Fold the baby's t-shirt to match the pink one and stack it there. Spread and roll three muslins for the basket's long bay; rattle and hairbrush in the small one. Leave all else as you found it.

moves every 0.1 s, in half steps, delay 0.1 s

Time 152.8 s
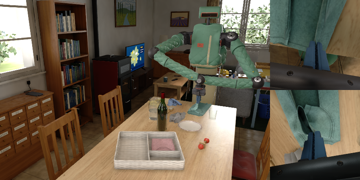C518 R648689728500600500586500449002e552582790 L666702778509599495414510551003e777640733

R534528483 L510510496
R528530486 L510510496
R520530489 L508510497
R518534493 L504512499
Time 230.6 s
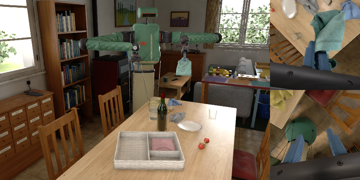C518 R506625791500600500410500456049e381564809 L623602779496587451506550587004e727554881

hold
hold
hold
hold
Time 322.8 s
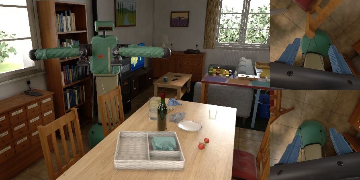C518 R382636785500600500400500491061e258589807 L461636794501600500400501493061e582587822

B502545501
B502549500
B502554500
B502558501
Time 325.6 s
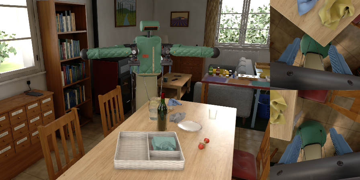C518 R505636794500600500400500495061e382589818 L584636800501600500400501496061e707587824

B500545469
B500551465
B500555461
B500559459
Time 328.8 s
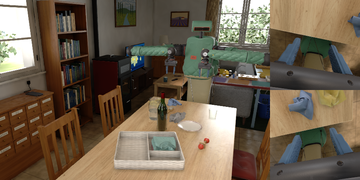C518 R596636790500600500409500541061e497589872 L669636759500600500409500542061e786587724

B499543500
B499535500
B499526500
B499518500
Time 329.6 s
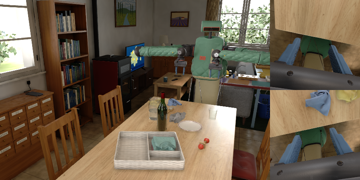C518 R614636782500600500409500541061e518589863 L687636751500600500409500543061e807587714

hold
hold
R501498501500498500500 L499504499499502501500
R493500501 L487512496
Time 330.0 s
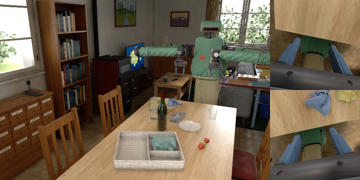C518 R614636782500600500409500541061e518589862 L687636751500600500410500543061e807587715

R484502501500494500500 L472528492496504504500
R477506500500490500500 L458542486493508504500
R473508499500488500500 L446554480492510506500
R469508497500486500500 L436562476489510508500
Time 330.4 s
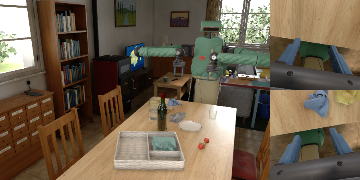C518 R610637782500600500407500536061e517590866 L680644748498600496412500547061e802590713

R466508497499486501500 L434566476489512508500
R467508499499486501500 L434566476489512508500e445536487
R467508499500486500500 L435566477487512510500e448536490
R467508499500486500500 L435564475487512510500e448542493
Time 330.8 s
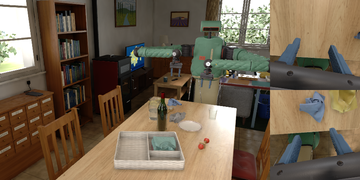C518 R603639781500600500403500526061e516591872 L665659742492599489416499554061e791598710

R467508499500486500500 L435566475489512508500e451540493
R469508497500486500500 L435566475489512508500
R466508497499486501500 L432568475487512510500
R466508497499486501500 L432568475489512511500
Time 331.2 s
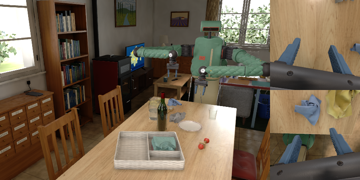C518 R595642781500600500401500516061e516592877 L651673737485597482421499561061e780606709

R466508497500484500500 L432566475489512511500
R469508497501486501500 L435564475489512508500e448536501
R475508497500488503500 L443556477490510507500e453528501
R479506499499490501500 L452548480490508507500
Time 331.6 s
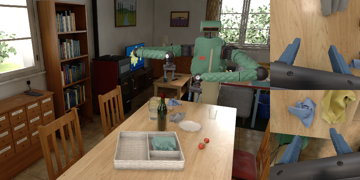C518 R587644780500600500400500505061e515593882 L636688731478595477427500568061e769614709

R486502500500492500500 L469530489493506507500
R492500500 L482518493
R499498501500498500500 L494506497
hold
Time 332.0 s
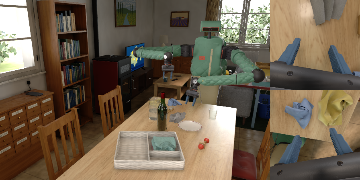C518 R584646779500600500400500500061e515594884 L630695729474593474429500571061e764619709

hold
hold
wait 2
R506496500 L504496499
hold
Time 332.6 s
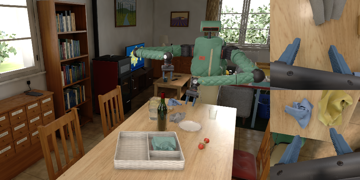C518 R584646779500600500400500500061e515594885 L629695729473593474429500571061e763619709

hold
hold
L494504494507490496492
L487508484516480493486
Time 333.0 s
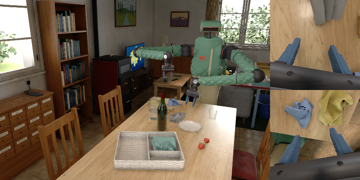C518 R584645779500600500400500500061e515594884 L630695728474593474429499570061e764619709

L484512482518476493500
R503498500 L484512482518476493482
L486512483520476492500
L484508484520476492494e462512504
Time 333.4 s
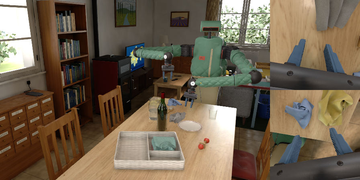C518 R584646779500600500400500500061e515594884 L626698724483597484417495556041e758622710

L486510483518476493500
L483508483518476493493
L483510483520476492500
L484510484518478493500
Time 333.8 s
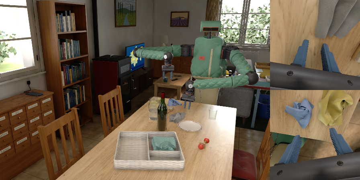C518 R584646779500600500400500500061e515594884 L622700721490599494409494542028e752624711

L492518492511486497500
L500524497
L503528500
L503526500
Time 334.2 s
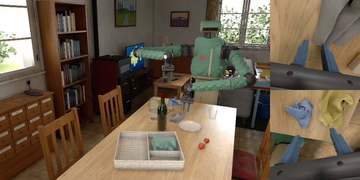C518 R584646779500600500400500500061e515594884 L620705719494600502405493531028e748628712

L501518501
L501512501e486506503
L501508501
L503504500500500500496
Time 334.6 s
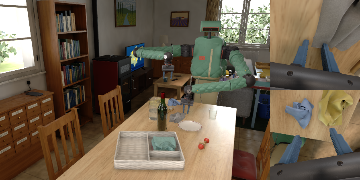C518 R584646779500600500400500500061e515594884 L620710719494600502405493531028e748630713

L503502503
L501500501500500500492
L500500503
L500500503500500500496
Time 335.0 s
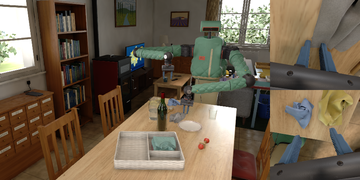C518 R584645779500600500400500500061e515594884 L620710719494600502405493531020e748630713

L499500501
L499498501499500499495
hold
L500500503500500500497
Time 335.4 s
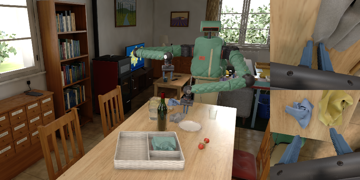C518 R584646779500600500400500500061e515594884 L619710719494600502405494531012e747630713

L500500503
L500500503500500500497
L500500503
L500498503
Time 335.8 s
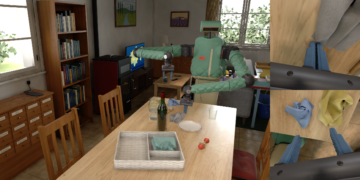C518 R584645779500600500400500500061e515594884 L619710719494600502405494531002e746630713

L500498503
L497498503
hold
L501498501
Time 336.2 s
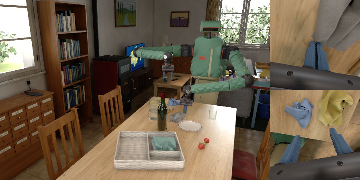C518 R584646779500600500400500500061e515594884 L618710719494600502405494531002e746631713

hold
hold
R504506496500502500500 L504490501
R506516492 L506484500
R507520490500504500500 L504480499
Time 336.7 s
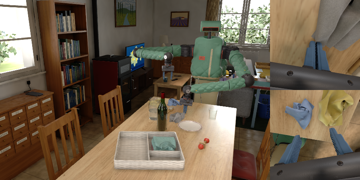C518 R584646779500600500400500501061e515594884 L618710719494600502405494531002e746630713

R508520489e501504479 L503478500
R508520489499504501500 L504478501
R507520490 L504478501
R507518490500504500500 L503480500
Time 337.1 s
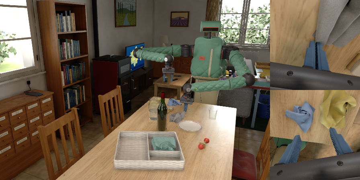C518 R585652776500600500400500504061e515595881 L619706719494600502405494531002e747629712

R507520487500504500500 L506480500
R513528479500504500500 L521484499501498504500
R518534470500506500500 L537486500503496506500e537500497
R523536463500508500500 L547490499501494507500e544502499
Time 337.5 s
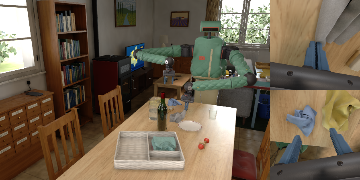C518 R587658772500600500400500507061e516597877 L621702719492600502405492530002e749628712

R523538463499510501500 L545488500501494507500e548504500
R520538466499508501500 L542490500503494508500e547506501
R518536465500508500500 L542490500503494508500
R520536463500508500500 L544488499501494507500
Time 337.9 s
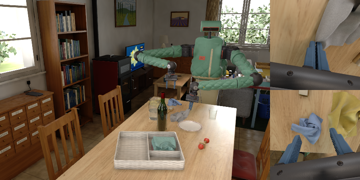C518 R591667764500600500401500513061e518601867 L630700718487599503404486526002e761627711

R521538465500508500497 L544490499503494506500
R518534467499506501500 L544494501503494508500
R517528472497506500495 L544498504503494508500
R517526475 L545498503501494510500
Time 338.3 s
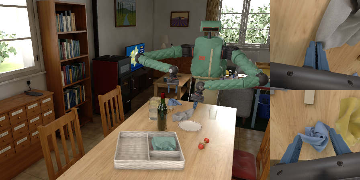C518 R594675756499600500402499518056e520606858 L639699718481598504404480521002e774628712

R517528475500504500500 L545498503501494510500
R518526473500504500500 L544500504503494508500e549504510
R518526473500506500496 L542500503503496508500
R517528475 L542498503501496510500
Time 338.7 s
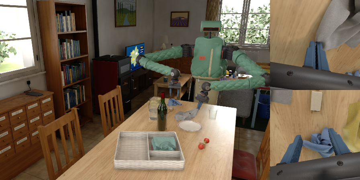C518 R598681750500600500402500522052e523610852 L648700719474597505405474517002e786629715

R517528475499504501500 L544498504501494510500
R517526475499506501500e517514460 L544500504501494510500
R517524475 L542500503503494508500
R510514484500502500500 L527498501
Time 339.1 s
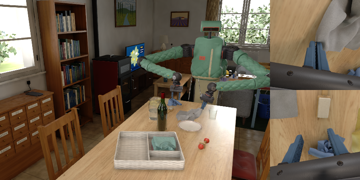C518 R601688745500600500403500525052e525613845 L657700719467594504406467513002e799630718

R504504496500502500497 L510498501
hold
hold
R500496503 L500498503499500501500
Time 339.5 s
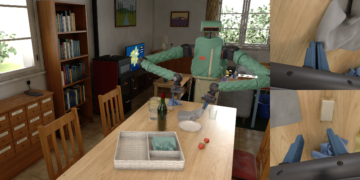C518 R602689743500600500404500526049e527614842 L660700719466594505407466511002e803630719

hold
hold
L501496501
hold
hold
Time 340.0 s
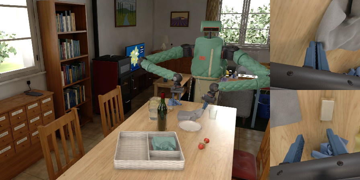C518 R602689743500600500404500526049e527614843 L660700719466594504407465512002e804630720

hold
hold
R500498503 L500498503
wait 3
R516520484499506499491
R533544467499514496481
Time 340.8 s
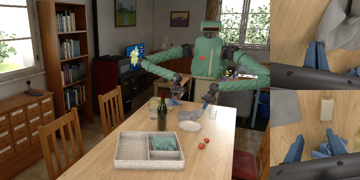C518 R602690743500600500404500527049e526614843 L660700719466594504407465512002e804630720

R541558462499518496500
R537554463499518496500
R525546477497512497500 L500496503
R508530494e513516484
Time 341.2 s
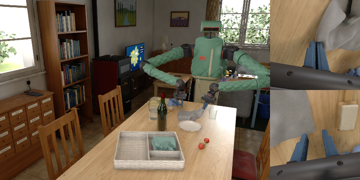C518 R610702735503600500408503539030e532622835 L660700719466594504407465512002e803630720

R500528503
R499526501
R501522501500500500500
R501510501
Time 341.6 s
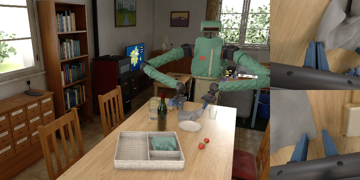C518 R610709735503600499408503539030e533625834 L659700720466594504407465512002e803630720

R499506501
R499506501
hold
hold
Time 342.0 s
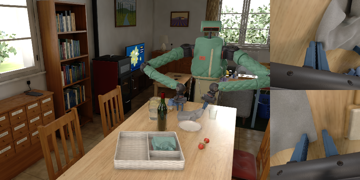C518 R610711734503600499408503539030e534626833 L659700719466594504407465512002e803630720

R500498503500500500496
R501498501
hold
hold
R500498503500500500496
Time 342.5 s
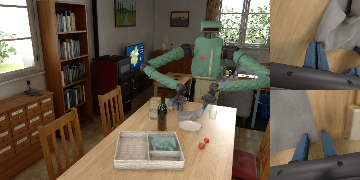C518 R610711734503600499408503539026e534627833 L659700719466594504407465512002e803630720

hold
R501498501500500500495
hold
hold
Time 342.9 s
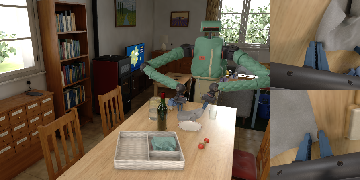C518 R610711734503600499408503539017e534627833 L659700719466594504407465512002e803630720

hold
R501496501500500500496
hold
R501498501
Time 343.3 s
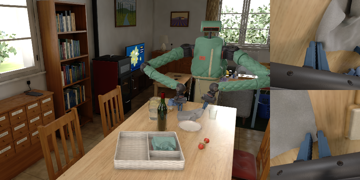C518 R610710734503600499408503539013e534627833 L659700719466594504407465512002e803630720

hold
R501498501500500500497
hold
R501498501500500500497
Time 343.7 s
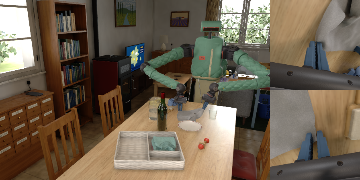C518 R610710734503600499408503539010e534627833 L659700719466594504407465512002e803630720

hold
R500498503499500501497
hold
R501498501500500500505
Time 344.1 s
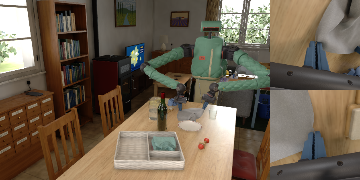C518 R610710734503600499408503539002e534627833 L659700719466594504407465512002e803630720

hold
hold
R501498501500500500495
hold
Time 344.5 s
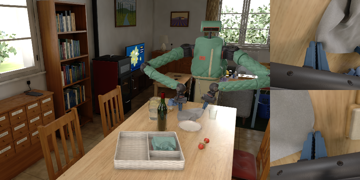C518 R610710734503600499408503539004e534627833 L659700719466594504407465512002e803630720

hold
hold
R500496503
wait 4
R501486501
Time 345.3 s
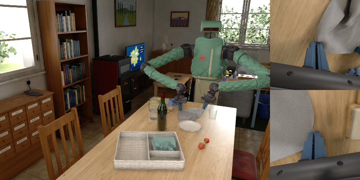C518 R611710734503600499408503539002e534627833 L659700719466594504407465512002e803630720

R503476500
R503472500
R504470501499500499500 L501494501499502499500
R507460504496502493500 L504482496499512496500
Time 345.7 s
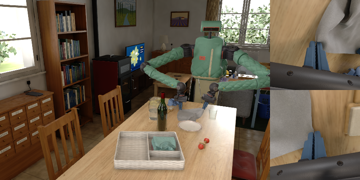C518 R611707734503600499408503539002e534625833 L659700719466594504407465512002e803630720

R511450508493502484500 L508468492499522493500
R514446511492502480500e486492525 L510460487499528493500
R517446511492504480500e486492525 L511458486499528493500
R517444508493504482500e487496524 L511460486499528493500
